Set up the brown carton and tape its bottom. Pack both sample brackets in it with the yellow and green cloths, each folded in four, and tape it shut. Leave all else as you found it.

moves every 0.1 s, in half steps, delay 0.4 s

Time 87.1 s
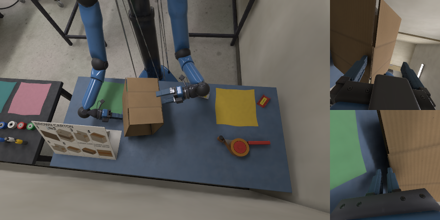C569 R411756332586550501550414501016e384705405 L479697338402515488485401498094e515709420

R500490500501500493500 L500508504499500503500
R500490500501500493500 L499508503
R500490500499502494508 L499510503500500504500
R500490500499502494500 L499510503
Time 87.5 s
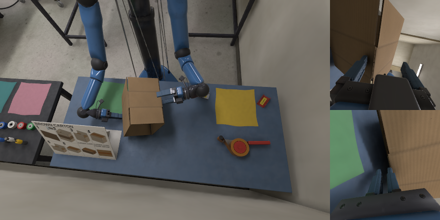C569 R411754332589545500545411500016e383705405 L479699339402513487487401499094e515710421

R500490500502500495500 L499508503499498503500
R500490500502500495500 L499508503
R501490502501500493500 L500510504499500503500
R501490502501500493500 L498510505500500504500
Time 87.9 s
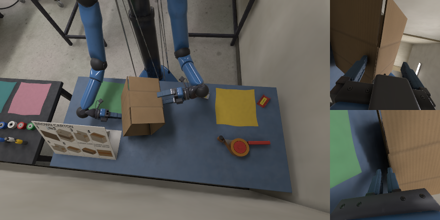C569 R411752332591541499541409500016e383705405 L479702340401510487490401499094e514710423

R500490500499500494500 L497510504
R498490501499502494500 L499510503
R498490501499502494510 L499510503499500503500
R500492500501500493500 L499510503
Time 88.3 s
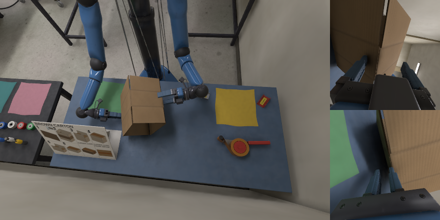C569 R411750332593536500536407499024e382705404 L479704340401508486492400499094e514711424

R502492499 L498508501499498503500
R499492498500500496500 L498508501
R500492500499500494500 L499510503501500502500
R500492500 L497510504
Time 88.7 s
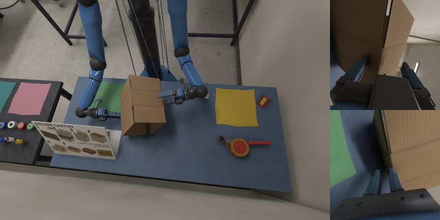C569 R411748332595533499533405500024e382705405 L479706341401507486493400499094e514711425

R500492500500500496500 L496510502499500503500
R500490500502502495500 L498510501
R502492499502502495514 L498510501
R502492499500500496500 L498510501
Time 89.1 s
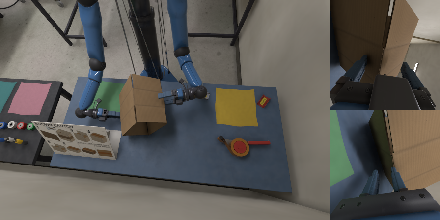C569 R411746332596528499528404500034e381704403 L479709341401505485495400499094e513711426

R501492497500500496500 L498510501499500503500
R499494498500500496500 L496510502
R500494500500500496500 L496510502
R502494499 L498510501
